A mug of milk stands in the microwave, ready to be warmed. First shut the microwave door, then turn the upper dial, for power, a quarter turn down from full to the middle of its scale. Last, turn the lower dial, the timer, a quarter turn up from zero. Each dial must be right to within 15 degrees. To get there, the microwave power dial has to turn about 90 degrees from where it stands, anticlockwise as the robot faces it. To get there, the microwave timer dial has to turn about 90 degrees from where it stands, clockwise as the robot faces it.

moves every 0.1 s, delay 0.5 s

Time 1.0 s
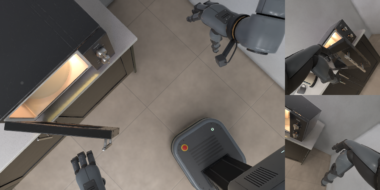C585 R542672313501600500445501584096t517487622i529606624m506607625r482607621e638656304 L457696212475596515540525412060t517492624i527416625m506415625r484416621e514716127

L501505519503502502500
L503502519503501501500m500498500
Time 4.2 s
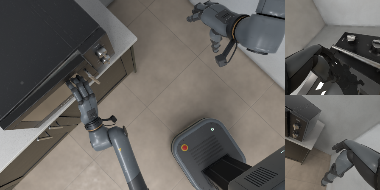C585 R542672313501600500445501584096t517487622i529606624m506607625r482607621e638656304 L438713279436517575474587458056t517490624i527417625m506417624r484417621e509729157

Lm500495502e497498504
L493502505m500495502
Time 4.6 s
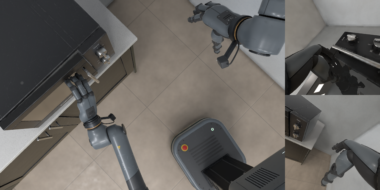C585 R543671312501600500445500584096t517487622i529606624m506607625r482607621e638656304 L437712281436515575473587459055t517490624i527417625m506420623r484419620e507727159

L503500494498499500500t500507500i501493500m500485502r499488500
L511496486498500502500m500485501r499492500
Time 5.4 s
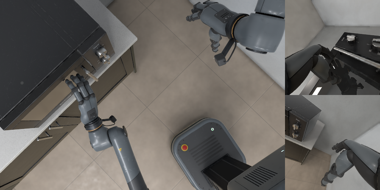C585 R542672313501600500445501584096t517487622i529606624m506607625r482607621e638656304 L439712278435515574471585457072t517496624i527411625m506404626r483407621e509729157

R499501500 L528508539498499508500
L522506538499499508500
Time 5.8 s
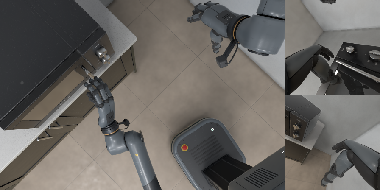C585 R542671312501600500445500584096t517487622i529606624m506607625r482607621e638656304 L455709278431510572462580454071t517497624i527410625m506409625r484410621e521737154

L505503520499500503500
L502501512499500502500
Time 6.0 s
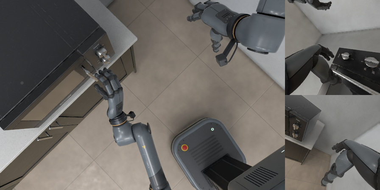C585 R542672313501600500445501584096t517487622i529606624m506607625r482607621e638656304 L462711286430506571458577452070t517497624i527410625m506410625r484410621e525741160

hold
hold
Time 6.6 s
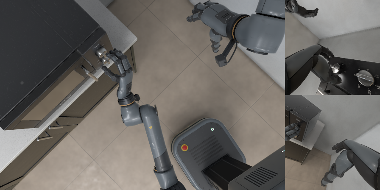C585 R542672313501600500445501584096t517487622i529606624m506607625r482607621e638656304 L468713302429500570450571449070t517497624i527410625m506410625r484410621e528743175

L488496512t500490500i499511500m500512500r501512500e486492510
L488498512t500490500i499511500m500512500r501512500
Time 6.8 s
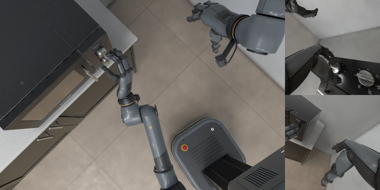C585 R542672313501600500445501584096t517487622i529606624m506607625r482607621e638656304 L468713301429500570450571449070t517497624i527410625m506410625r484410621e528743175

L491499509t500490500i499512500m500512500r501512500
L495500505t500491500i499512500m500513500r501512500
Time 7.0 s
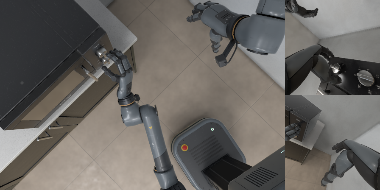C585 R542672313501600500445501584096t517487622i529606624m506607625r482607621e638656304 L468713301429500570450571449070t517497624i527410625m506410625r484410621e528743175

L498499502t500491500i499512500m500513500r501512500
Lt500490500i499506500m500501500r501506500
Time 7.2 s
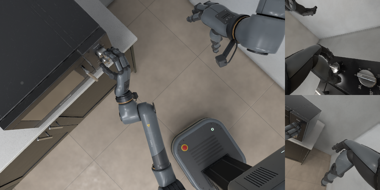C585 R542672313501600500445501584096t517487622i529606624m506607625r482607621e638656304 L465712304429500570450571450061t517493624i527415625m506415625r484415621e526742178

Lt500496500i500502500m500501499r501506500
Lt501486496i499508497m500506497
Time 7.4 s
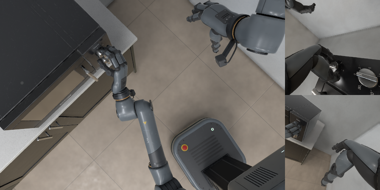C585 R542672313501600500445501584096t517487622i529606624m506607625r482607621e638656304 L463711306429500570450571449051t517488624i527421625m506421625r485421621e523740179

R499500500 Lt502474492i499516495m500512496
Li499517494
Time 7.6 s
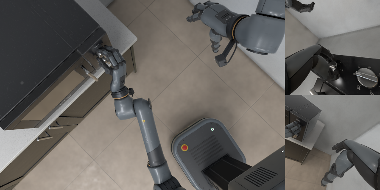C585 R542672313501600500445501584096t517487622i529606624m506607625r482607621e638656304 L462711308429500570450571450036t517482624i526429625m506429625r485430621e522739181

Lt503472491i498519494m500512496
Lt502476493i499516495m500511496
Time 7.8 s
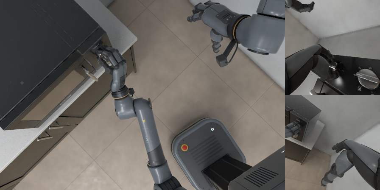C585 R542672313501600500445501584096t517487622i529606624m506607625r482607621e638656304 L462711308429500570450571450032t517481624i525432625m506431626r486435621e522739181

hold
hold
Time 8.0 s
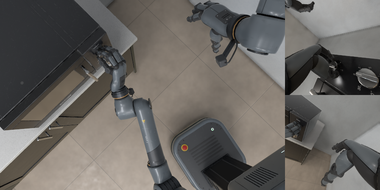C585 R542672313501600500445501584096t517487622i529606624m506607625r482607621e638656304 L462711308429500570450571449031t517478624i525431625m506430625r486437621e522739181

Lt503472491i499518494m500512496
Lt503473491
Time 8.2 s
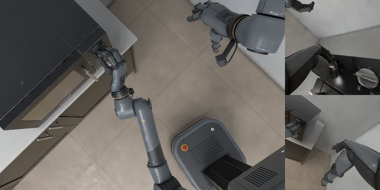C585 R542672313501600500445501584096t517487622i529606624m506607625r482607621e638656304 L462711308429500570450571449030t517478623i525432625m506431625r486438621e522739181

L500500500503500497500t502476493i499516496m500511497
L500500500506500494500i499516495
L499500499512500488500t503476493
L499500499518500481500t504474492i499517495m500512496
L499500499524499476500t505470490i498519494m500513495
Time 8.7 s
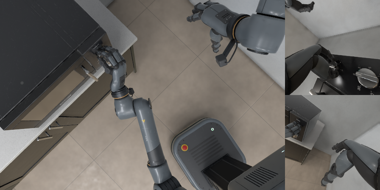C585 R542672313501600500445501584096t517487622i529606624m506607625r482607621e638656304 L462711308429500570450571449030t517478623i525432625m506431625r486438621e522739181

L499501499527499473500t505467488i498521493m500514495
L499501499527499472500t505468489i498520493e517502518
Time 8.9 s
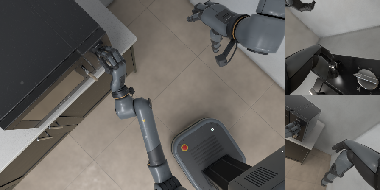C585 R542672313501600500445501584096t517487622i529606624m506607625r482607621e638656304 L462711308429500570452573452030t516478623i525432625m506431625r486438621e522739181

L499501499527499473500t505467489i498521493e505498512
L499502499527499473500t505466487i498522492m500515494e497495510
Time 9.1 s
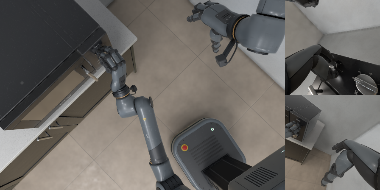C585 R542672313501600500445501584096t517487622i529606624m506607625r482607621e638656304 L462711308429500571460582460030t516478623i525432625m506430625r486438621e524740183

L499502499526500472500e493494510
L499502499526500472500e490492510
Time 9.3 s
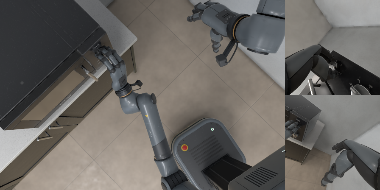C585 R542672313501600500445501584096t517487622i529606624m506607625r482607621e638656304 L462711308429500570477595477029t516477623i525432625m506431625r486438621e529741187

L499503499526500473500e489491511
R499500500 L500503499521500478500e491492510
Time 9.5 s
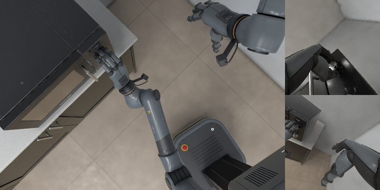C585 R542672313501600500445501584096t517487622i529606624m506607625r482607621e638656304 L462711308429500570497600498029t516477623i525432625m506431625r486438621e533742191

L500503500514500484500e494495507
L500504500507500492500
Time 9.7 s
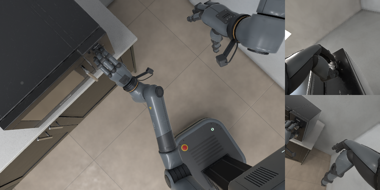C585 R542672313501600500445501584096t517487622i529606624m506607625r482607621e638656304 L462711308429499570512598513029t517477623i525432625m506430625r486438621e532741193

hold
L500504499499500499500
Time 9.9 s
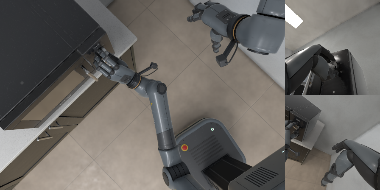C585 R542672313501600500445501584096t517487622i529606624m506607625r482607621e638656304 L462710308429499570531589532029t516477623i525432625m506430625r486438621e530739196

hold
hold
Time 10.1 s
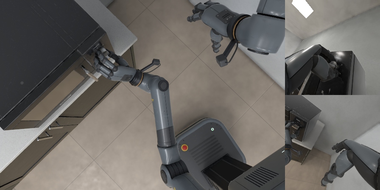C585 R542672313501600500445501584096t517487622i529606624m506607625r482607621e638656304 L462710308429499570547573549029t517476623i525431625m506430625r486438621e528737198

Lt503475492i499518494m500512496
L501503498t501491498i499506499m500504499
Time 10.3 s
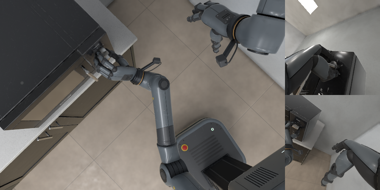C585 R542672313501600500445501584096t517487622i529606624m506607625r482607621e638656304 L462710308429499570550569552029t517476623i525431625m506430625r486438621e527736199

Lt500501500i500499500m500499500r500499500
L503503496t499501500i500499500m500499500r500498500
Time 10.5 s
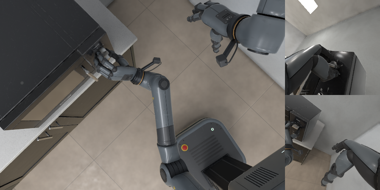C585 R542672313501600500445501584096t517487622i529606624m506607625r482607621e638656304 L462710308429499570550569552029t517476623i525431625m506430625r486438621e527736199

L508503491t499502500i500499500m500499500r500497500
L514502487t499502500i500500499m500498500r500497500
L519508483t500506500i500497500m500495500r499493500
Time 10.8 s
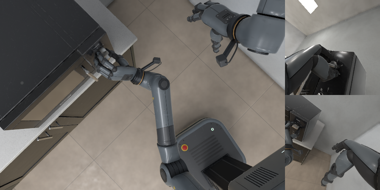C585 R542672313501600500445501584096t517487622i529606624m506607625r482607621e638656304 L462710308429499570550569552029t517476623i526431625m506430625r486438621e527736199

L521518480t500510500i501491499m500490499r499486500e508511477
L514531485i501492500m500492499r499488500e505507483
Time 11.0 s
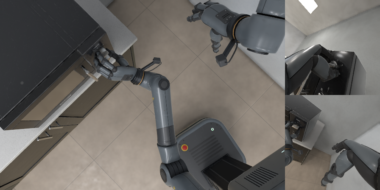C585 R542672313501600500445501584096t517487622i529606624m506607625r482607621e638656304 L462711308429500570551569552031t518477623i526429625m506429626r486438621e527736199

L505540494t500505500m500495499r499489500
L494542505
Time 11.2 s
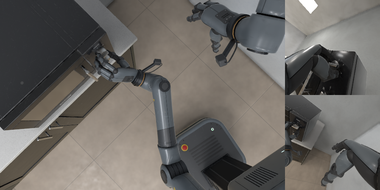C585 R542672313501600500445501584096t517487622i529606624m506607625r482607621e638656304 L463712306428500570551569552034t517478623i526427625m506428625r486436621e528738197

L488537513
L484523517
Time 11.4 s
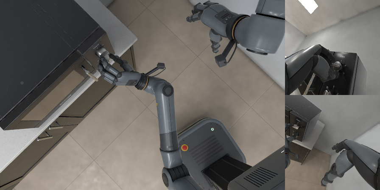C585 R542672313501600500445501584096t517487622i529606624m506607625r482607621e638656304 L467713302429501570551569551036t517480623i526427625m506426626r486434621e530740193

L484509517
L486502514e490488518
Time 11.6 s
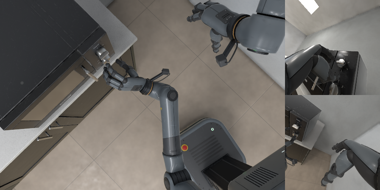C585 R542672313501600500445501584096t517487622i529606624m506607625r482607621e638656304 L471719298429500570551569551049t517486623i526421625m506420625r485424621e532742189

L490500509e490490512
L494499504e494494506
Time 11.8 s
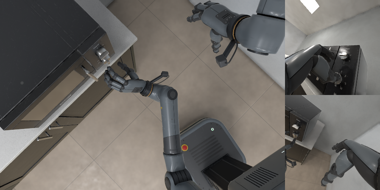C585 R542672313501600500445501584096t517487622i529606624m506607625r482607621e638656304 L470729299429500570551569551052t517488623i527419625m506419624r484420621e532742190

Le498498502
L500500500
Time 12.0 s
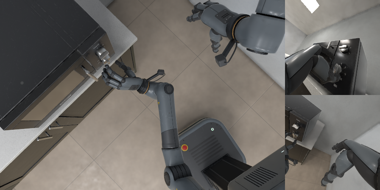C585 R542672313501600500445501584096t517487622i529606624m506607625r482607621e638656304 L467734302429500570551569551052t517488623i527419625m506419624r484419621e531740195

hold
Lt500496500i500503500m500503500r500503500
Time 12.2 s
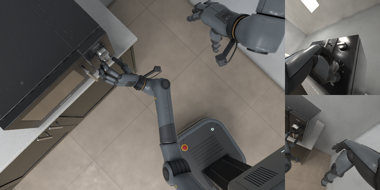C585 R542672313501600500445501584096t517487622i529606624m506607625r482607621e638656304 L463735306429500570551569551052t517488623i527419625m506419624r484419621e529737200

Lt500491500i499508500m500508500r501509500
Lt500487500i499512500m500512500r501512500
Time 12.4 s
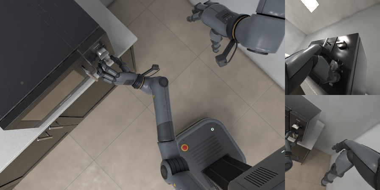C585 R542672313501600500445501584096t517487622i529606624m506607625r482607621e638656304 L461735307429500570551569551052t517488623i527419625m506419624r484419621e528735201

Lt500489500i499512500m500512500r501512499
Lt500494501i499512500m500512500r501511499
Lt500496499i500503499m500499500r500503500
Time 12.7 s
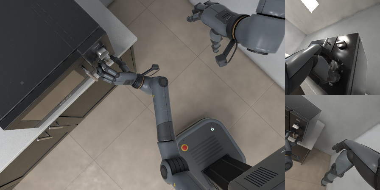C585 R542672313501600500445501584096t517487622i529606624m506607625r482607621e638656304 L461735307429500570551569551052t517488623i527419625m506419624r484419621e528735201

Lt502480495i499510497m500501498
Lt503467489i499515494m500504497
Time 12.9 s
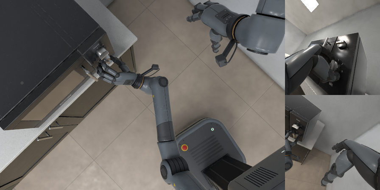C585 R542672313501600500445501584096t517487622i529606624m506607625r482607621e638656304 L461735307429500570551569551042t517483623i526424625m506423624r485424622e528735201

L500500500500500501500i499516494m500506497
L500499500498500503500t504466488i498522493m500511497r500503500
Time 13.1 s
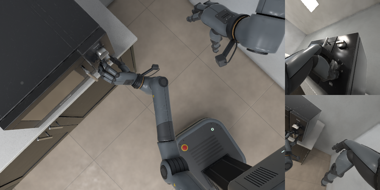C585 R542672313501600500445501584096t517487622i529606624m506607625r482607621e638656304 L461735307429500570551569551032t517479624i526430625m506430625r486432621e528735201

L500499500494500506500t504464486i498525492
L500499499487500513500
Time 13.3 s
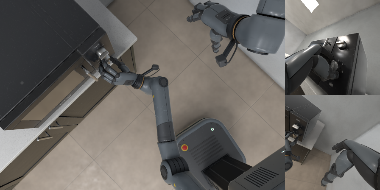C585 R542672313501600500445501584096t517487622i529606624m506607625r482607621e638656304 L461735307429500570551569551032t517480624i526431625m506431625r486435621e528736201

L499499500480500520500
L499499500475500525500i498524492m500511496
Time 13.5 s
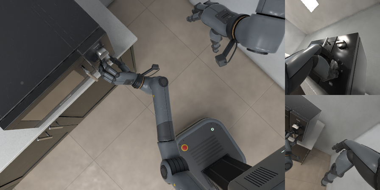C585 R542672313501600500445501584096t517487622i529606624m506607625r482607621e638656304 L462735308429500570551569551030t517476623i526430625m506430624r486433621e528735201

L499498500472501528500
L499498500471501529500e476495477
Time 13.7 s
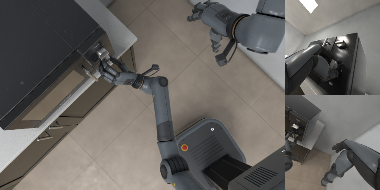C585 R542672313501600500445501584096t517487622i529606624m506607625r482607621e638656304 L462735308429500570549572550029t517476623i526430624m506431624r486435621e528735201

L499498500472501529500
L499498500472501528500
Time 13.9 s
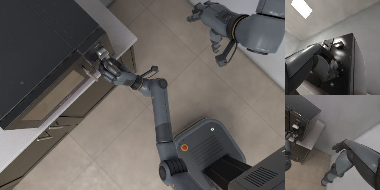C585 R542672313501600500445501584096t517487622i529606624m506607625r482607621e638656304 L462735307429500570540582541029t517476623i526430625m506431624r486436621e526735200

L499498500471500529500
L500498501471500530500e478486476
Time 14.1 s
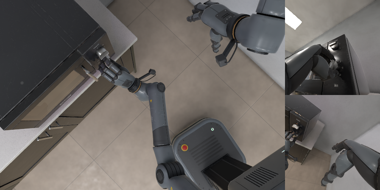C585 R542672313501600500445501584096t517487622i529606624m506607625r482607621e638656304 L462735307428500570523594523029t517476623i526430625m506431624r486436621e524735197

L500498501472501529500
L500498501477501522500
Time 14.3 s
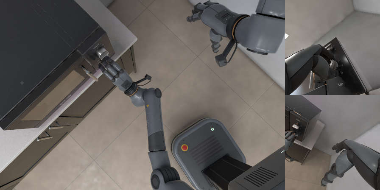C585 R542672313501600500445501584096t517487622i529606624m506607625r482607621e638656304 L461735307429500570503600502029t517476623i526430625m506431624r486436621e519734191

L500498501484501516500
L500498501492501508500
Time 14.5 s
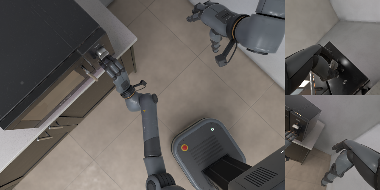C585 R542672313501600500445501584096t517487622i529606624m506607625r482607621e638656304 L461735307429500570482597481029t517476623i526430625m506431624r486436621e514733186

L500498501497500503500
R500500500
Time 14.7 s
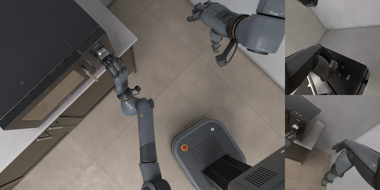C585 R542672313501600500445501584096t517487622i529606624m506607625r482607621e638656304 L461735307428500570462584462029t517476623i526430625m506431624r486436621e510730181

hold
hold
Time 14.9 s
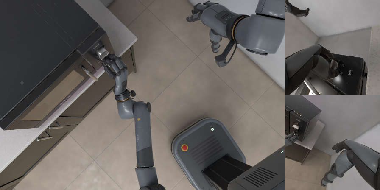C585 R542672313501600500445501584096t517487622i529606624m506607625r482607621e638656304 L461735307429500570451571450029t517476623i526430625m506431624r486436621e507728177

hold
L500498500t502479494i499514496m500506498
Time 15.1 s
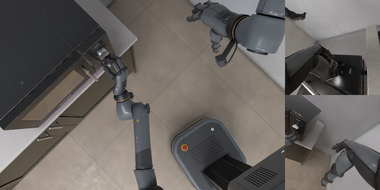C585 R542672313501600500445501584096t517487622i529606624m506607625r482607621e638656304 L461735307429500570447566447029t517476623i526430625m506431624r486436621e506727176

L501498500t500498500i500501500m500501500
L502498499t500501500i500499500m500499500r500499500
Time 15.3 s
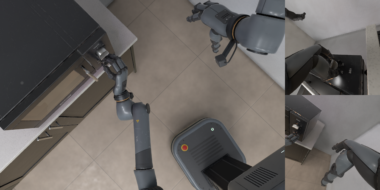C585 R542672313501600500445501584096t517487622i529606624m506607625r482607621e638656304 L461735307429500570447566446029t517476623i526430625m506431624r486436621e506727176

L503499498t500501500i500498500m500498500r500498500
L507499494t500500499i500498500m500497500r500497500
